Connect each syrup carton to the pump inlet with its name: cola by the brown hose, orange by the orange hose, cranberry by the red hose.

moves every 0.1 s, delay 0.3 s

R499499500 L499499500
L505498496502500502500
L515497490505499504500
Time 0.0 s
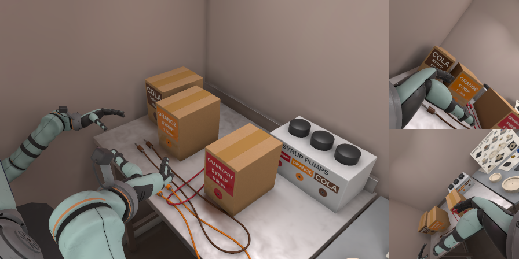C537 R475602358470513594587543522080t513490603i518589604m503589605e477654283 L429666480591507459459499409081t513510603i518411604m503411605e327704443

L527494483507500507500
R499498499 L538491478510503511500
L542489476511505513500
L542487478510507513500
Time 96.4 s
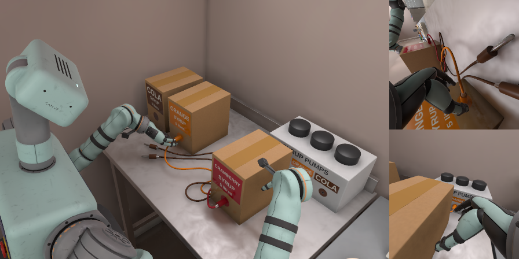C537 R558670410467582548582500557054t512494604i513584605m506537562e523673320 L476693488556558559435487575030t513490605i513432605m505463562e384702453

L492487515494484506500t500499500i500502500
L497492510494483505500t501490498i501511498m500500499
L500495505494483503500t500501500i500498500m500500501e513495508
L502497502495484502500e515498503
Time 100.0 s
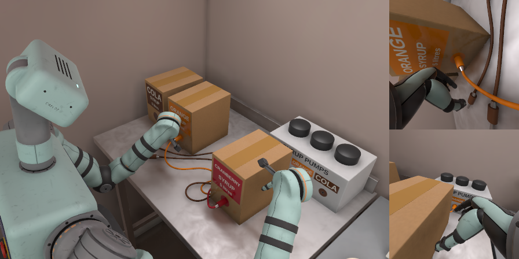C537 R558670410467582548582500557054t512494604i513584605m506537562e523673319 L467695490447582523460499408018t513482604i513439605m505463563e423698440

L494508503500499499500
L489517506
L487519506
L488518505
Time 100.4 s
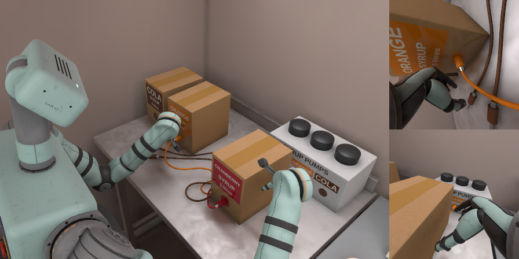C537 R558670410467582548582500557054t512494604i513584605m506537562e523673319 L467695490447582523460500408018t513482604i513439605m505463563e422698441

L490515503
L492511502
L494507502
L497504502
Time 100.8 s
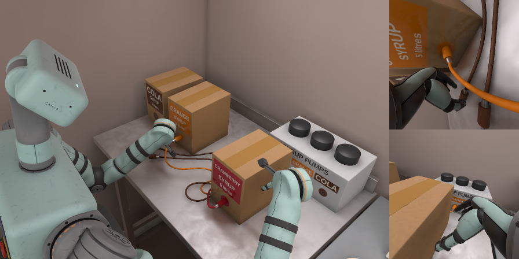C537 R558670410467582548582500557054t512494604i513584605m506537562e523673319 L462704493447582522461500408018t513482604i513439605m505463563e414701442

hold
hold
L498499499t500498500i500501500
Lt500496500i500504500
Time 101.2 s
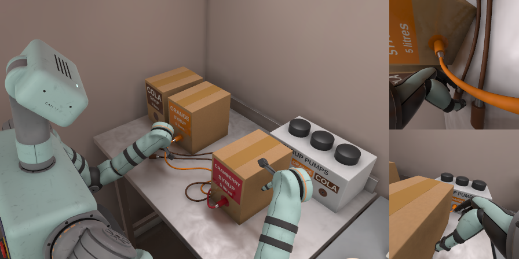C537 R558670410467582548582500557054t512494604i513584605m506537562e523673319 L461707494447582522461500408018t513482604i513439605m505463563e411702443

Lt500496500
Lt500496500
Lt500497500i500504500
Lt500497500
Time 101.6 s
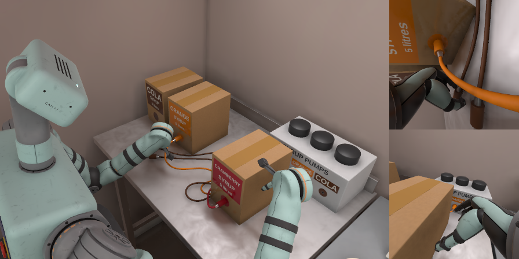C537 R558670410467582548582500557054t512494604i513584605m506537562e523673320 L460707494447582522461500408015t513480604i513441605m505463563e410702443

Lt500497500i500504500
Lt500497500i500504500
Lt500497500i500504500
Lt500499500i500504500
Lt500497499i500503499m500500499
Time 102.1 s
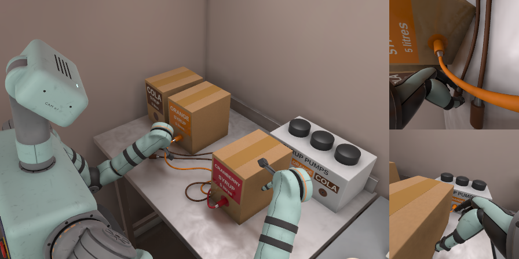C537 R558670410467582548582500557054t512494604i513584605m506537562e523673320 L460707494447582522461500408009t513476604i513445605m505463563e410702443

Lt501492498i501507498m500500497
L499499500t501488496i502511496
Lt500492498i501507498m500500497
L499498500t500497499i500504499m500500497
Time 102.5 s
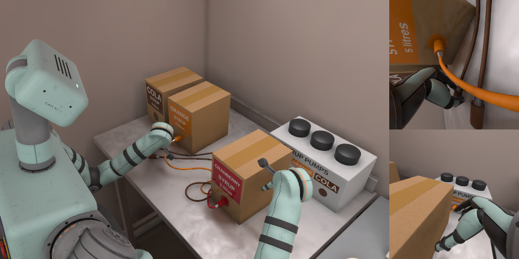C537 R558670410467582548582500557054t512494604i513584605m506537562e523673320 L460707494447582522461500408007t513475604i513447606m505463562e410702443

hold
L499498500m500500497
L499497500
Lt501494499
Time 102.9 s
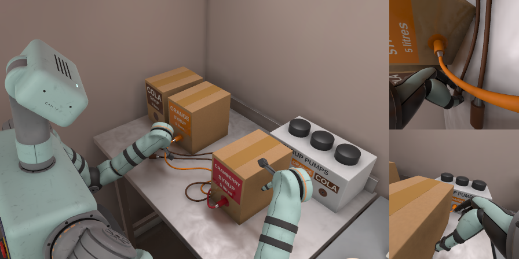C537 R558670410467582548582500557054t512494604i513584605m506537562e523673320 L460707494447582522461500408006t513474604i513448605m505463559e410702443

hold
L499498500
hold
hold
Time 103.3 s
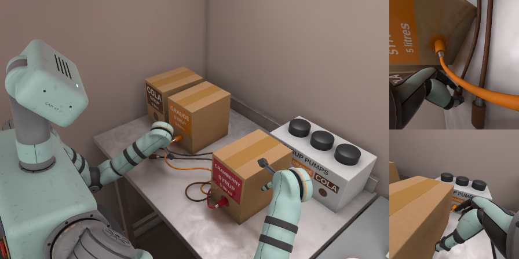C537 R558670410467582548582500557054t512494604i513584605m506537562e523673320 L460707494447582522461500408007t513474604i513448605m505463556e411702443

L499494500
L499490500
L499484499
L499480499t500496499i501505499
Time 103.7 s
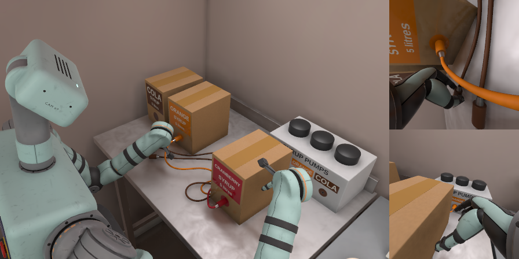C537 R558670410467582548582500557054t512494604i513584605m506537562e523673320 L460706494447582522461500408006t513474604i513447605m505463556e411702443

L499481500501500500500
L499484500e507496504
L499489500
L499494500t499495499
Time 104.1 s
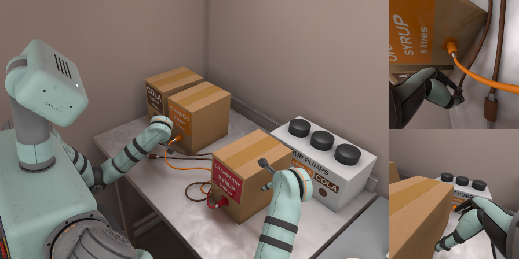C537 R558670410467582548582500557054t512494604i513584605m506537562e523673320 L460700494448582522461500408006t513474604i513447605m505463556e414701442

L499497500
hold
hold
L498497500498504500500t501492498i501509497m500500499
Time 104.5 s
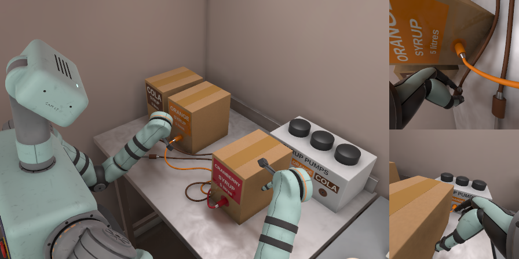C537 R558670410467582548582500557054t512494604i513584605m506537562e523673320 L460696494447582523461500408006t513474604i513447606m505463556e416700442

L498496501497509500500t501491497i501510496m500499498
L497496501496513501500t502489497i502511496
L496496502495516501500i502510497m500499498
L496496503495517501500
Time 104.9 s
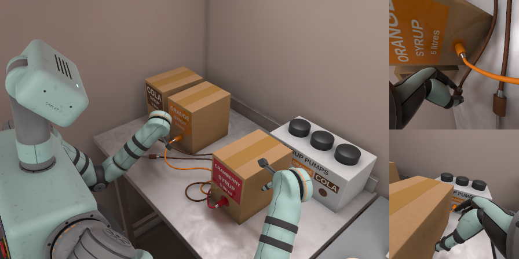C537 R558670410467582548582500557054t512494604i513584605m506537562e523673320 L460696494448582524457499410006t512474604i513448605m505463555e416700443

L496497503495517502500
L496498503495517502500i501511497e489499512
L496498502494517502500e489498512
L495497503495517502500t501489497i501512496
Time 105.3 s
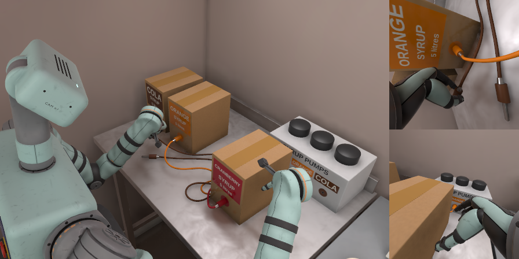C537 R558670410467582548582500557054t512494604i513584605m506537562e523673319 L459694495453583530436492423006t513473604i514448605m505462553e411701446

L495497503495517502500t501490497i501511496
L495498503495517503500
L496498503496517503500
L496498503496517503500
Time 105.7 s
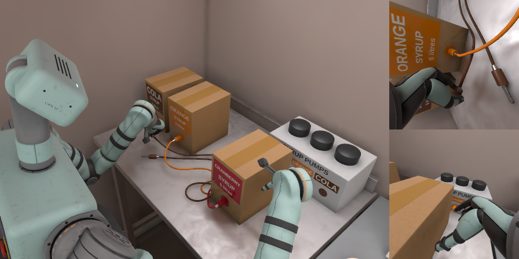C537 R558670410467582548582500557054t512494604i513584605m506537562e523673319 L458694497459584535419484444006t513473604i513448605m505462553e406700451

L495498503496517503500
L495498502497517503500
L495498503497517503500
L495498503497517504500
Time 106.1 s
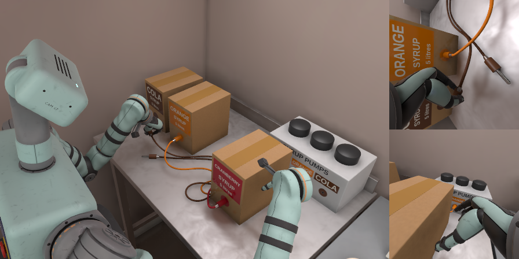C537 R558670410467582548582500557054t512494604i513584605m506537562e523673320 L457694498465585540408477468006t513473604i513448605m505462553e403700454

L495498503498517504500
L495498503498517503500
L495498502498517503500e490494513
L494498503499518504500e485491517
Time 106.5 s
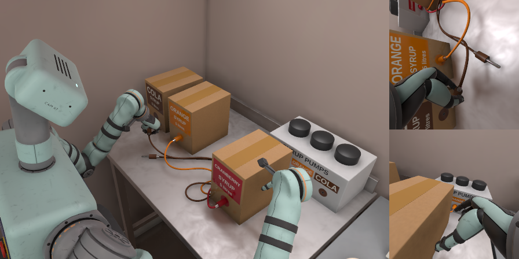C537 R558670410467582548582500557054t512494604i513584605m506537562e523673320 L455694500471585545405471494006t513473604i513448605m505462553e400699457

L494498503499518504500e482490518
L493498503500517503500i502510497e486491514
L493498504500517503500t501488496i502511496e491495508
L493498506501518502500t501489497i502510497
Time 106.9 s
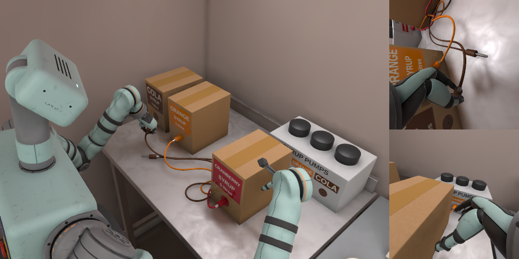C537 R558670410467582548582500557054t512494604i513584605m506537562e523673320 L454693501479584550408465521006t513473604i513448605m505462553e395696463

L491498509501518502500
L489500513502518501500t501490497
L488502519503518500500
L488504524503517499500e502502498
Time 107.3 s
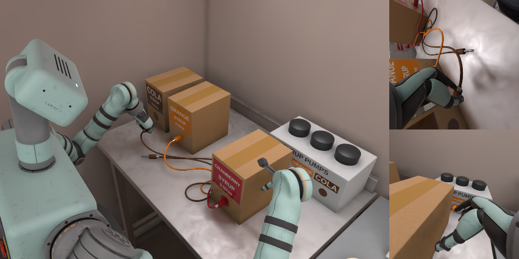C537 R558670410467582548582500557054t512494604i513584605m506537562e523673320 L451693504491583555419462544006t513473604i513448605m505462553e389693467

L488504526503516498500e505502498
L490504524503514497500t501489496i501512496e506501499
L493503521503511497500t501487496i502515495
L496502516502508497500t501485495i503517494
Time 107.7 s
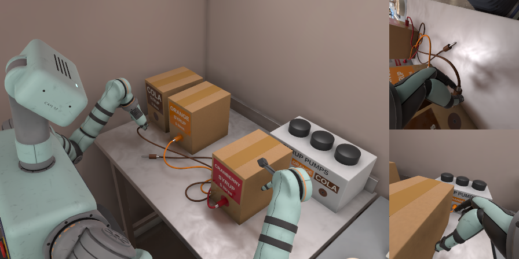C537 R558670410467582548582500557054t512494604i513584605m506537562e523673320 L447695513506581558433460563005t513473604i514448605m505462553e387693468

L499501511501505498500t500487496i502515495
L501499506501502498500t499491497i501512496m500500499
L501498503501501499500
hold
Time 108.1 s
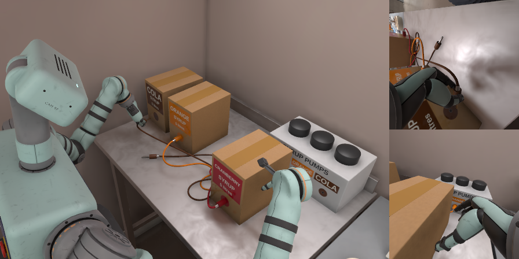C537 R558670410467582548582500557054t512494604i513584605m506537562e523673320 L445697522520579558442462571005t514472604i514447605m505462553e388693468

hold
hold
L499499499503504501500
L500499498506507502500
